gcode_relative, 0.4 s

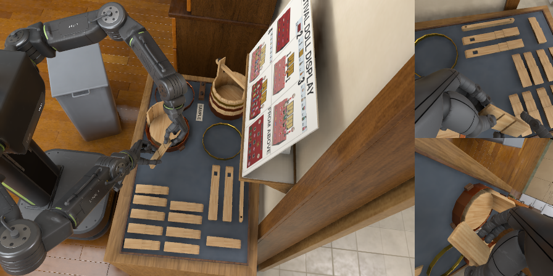R 523 -53 170, 83 22 -51, -44 82 -36, 42, tips 13 12 105, 20 66 105, 5 67 106, -8 34 55, -18 32 49. L 564 -15 209, -48 -55 -68, -77 -11 63, 3, tips 13 -30 104, 20 -45 105, 5 -46 105, -8 -34 48, -18 -35 43. Base. Camera 669 -495 1183, 2 46 -89, 99 8 6

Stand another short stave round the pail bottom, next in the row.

T1 G91 G1 X-41.0 Y-18.3 Z17.3 A0.7 B5.6 C-3.8 S41.4
T1 M100 (thumb) 0.0 1.2 0.0
T2 G91 G1 X-19.6 Y17.5 Z-2.5 A5.6 B-6.0 C-3.4 S0.0
T2 M100 (ring) 0.1 -0.9 -0.9
